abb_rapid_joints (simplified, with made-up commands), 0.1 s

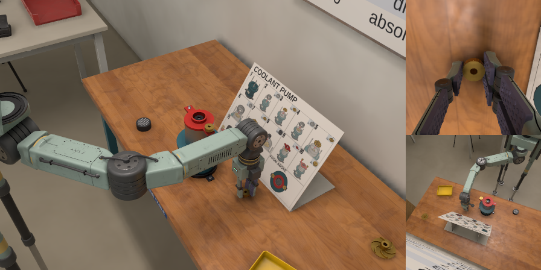R joints 51 92 -95 64 -86 86 -85, 838 -218 774, 0 0 -100, 99 12 0, 26. Torso joints 613. Base. Camera 390 -959 1809, 28 68 -68, 93 -38 0
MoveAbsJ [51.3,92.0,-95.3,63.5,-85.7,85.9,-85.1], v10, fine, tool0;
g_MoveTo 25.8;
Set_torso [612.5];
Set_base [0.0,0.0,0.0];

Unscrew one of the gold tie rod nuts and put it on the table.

MoveAbsJ [51.3,92.0,-95.3,63.6,-85.8,85.9,-85.1], v10, fine, tool0;
g_MoveTo 37.0;
Set_base [0.0,0.1,0.0];
